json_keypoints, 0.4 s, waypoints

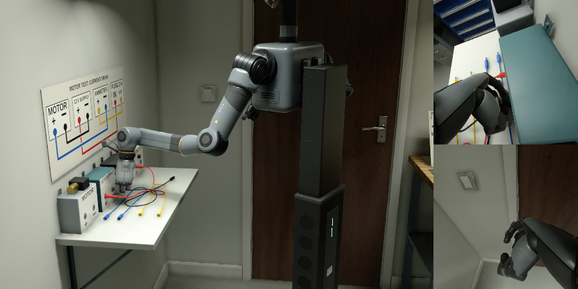R 470 -298 1113, 55 33 -76, 37 -92 -14, 11, tips 18 27 108, 26 65 109, 6 44 75, -13 40 67. L 501 493 965, 43 -18 -89, 66 -60 44, 0, tips 16 -34 108, 25 -55 110, 6 -45 64, -14 -43 56. Base. Camera -852 1542 1611, 61 -75 -27, -78 -63 -1
{"right": {"points": [403.9, -337.9, 1204.4, 464.6, -283.4, 1115.1, 476.0, -312.0, 1110.8], "thumb": [17.5, 27.2, 107.9], "index": [25.6, 65.4, 109.0], "middle": [5.6, 44.2, 74.9], "ring": [-13.1, 40.3, 66.8]}, "left": {"points": [449.3, 514.1, 1071.6, 507.6, 487.1, 969.8, 494.3, 499.1, 960.9], "thumb": [16.4, -33.5, 107.6], "index": [24.6, -54.6, 109.8], "middle": [5.6, -45.0, 63.5], "ring": [-13.5, -42.6, 56.0]}, "base": [0.0, 0.0, 0.000]}

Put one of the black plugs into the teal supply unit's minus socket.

{"right": {"points": [405.3, -337.2, 1203.5, 466.3, -282.4, 1114.5, 477.8, -311.1, 1110.2], "thumb": [17.4, 27.1, 107.9], "index": [25.5, 65.6, 109.4], "middle": [5.6, 44.2, 75.0], "ring": [-13.1, 40.3, 67.3]}, "left": {"points": [456.4, 517.6, 1073.4, 515.0, 490.5, 971.8, 501.8, 502.6, 962.9], "thumb": [21.3, -49.0, 99.6], "index": [23.6, -39.6, 98.8], "middle": [5.6, -44.0, 64.8], "ring": [-13.4, -42.6, 56.8]}, "base": [0.0, 0.0, -0.001]}
